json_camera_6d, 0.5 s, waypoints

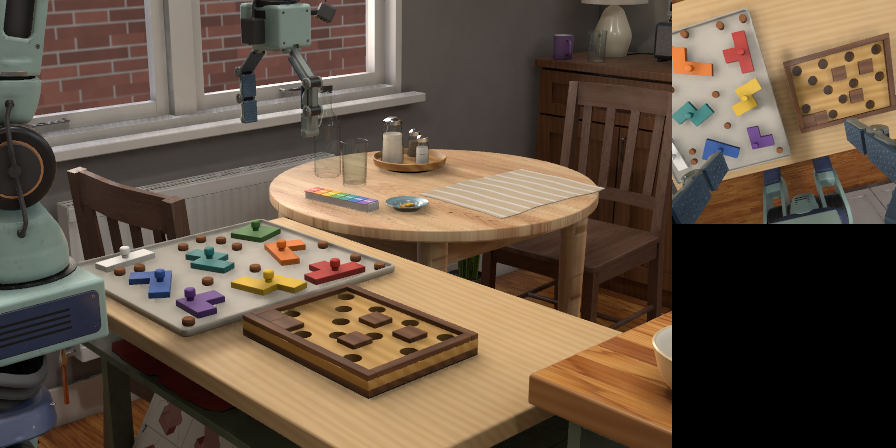R -85 -142 1465, 1 96 29, 65 21 -73, 137. Base. Camera 578, -1 -96 -29
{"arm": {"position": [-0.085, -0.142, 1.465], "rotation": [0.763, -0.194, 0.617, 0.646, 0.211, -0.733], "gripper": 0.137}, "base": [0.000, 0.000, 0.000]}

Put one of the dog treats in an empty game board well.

{"arm": {"position": [-0.102, -0.097, 1.538], "rotation": [0.763, -0.194, 0.617, 0.646, 0.208, -0.734], "gripper": 0.068}, "base": [0.000, 0.000, 0.000]}
